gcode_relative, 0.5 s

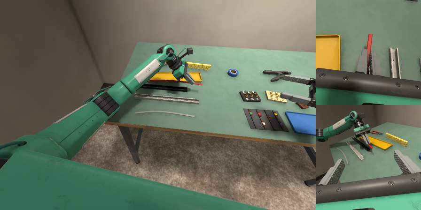R 595 -377 211, 38 91 -17, 92 -39 -2, 110. L 714 -46 72, 0 -72 -69, -100 1 -1, 7. Camera 130 14 564, 61 13 -78, 21 -98 0

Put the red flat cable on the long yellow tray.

T1 G91 G1 X0.5 Y-0.2 Z-0.2
T2 G91 G1 X82.7 Y19.8 Z2.8 A-0.4 B0.1 C6.7 S0.0
